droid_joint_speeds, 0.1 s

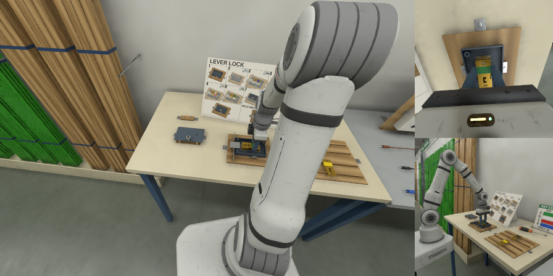R joints 21 17 126 -1 37 86, 439 -149 923, 0 -1 -100, -96 29 0, 33. Torso joints 477. Base. Camera 1 137 1506, 66 -11 -75, -16 -99 0

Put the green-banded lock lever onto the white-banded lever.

[0.00, 0.02, 0.01, 0.00, -0.03, 0.00, 1.00, 0.000, 0.000, 0.000, 0.00]
